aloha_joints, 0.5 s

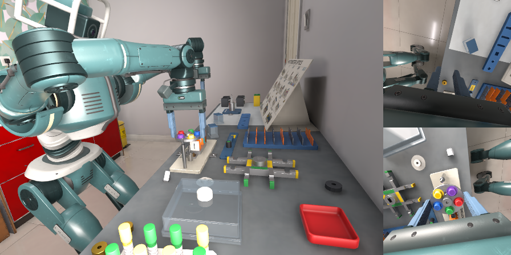R joints 107 25 -97 98 -75 88 -19, 441 -63 96, 1 1 -100, -100 0 -1, 77. L joints 124 68 -104 116 -71 101 -42, 372 303 147, -1 1 -100, 100 0 -1, 30. Torso joints 249. Base. Camera 643 -619 290, -31 91 -29, 95 30 -8
[2.157, 1.185, -1.808, 2.026, -1.237, 1.761, -0.727, 0.27, 1.875, 0.438, -1.697, 1.709, -1.301, 1.532, -0.324, 0.70, 0.249, 0.000, 0.000, 0.000]

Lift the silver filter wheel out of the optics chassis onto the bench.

[2.157, 1.184, -1.808, 2.027, -1.237, 1.761, -0.725, 0.27, 1.913, 0.464, -1.657, 1.699, -1.259, 1.599, -0.423, 0.66, 0.249, 0.000, 0.000, 0.000]
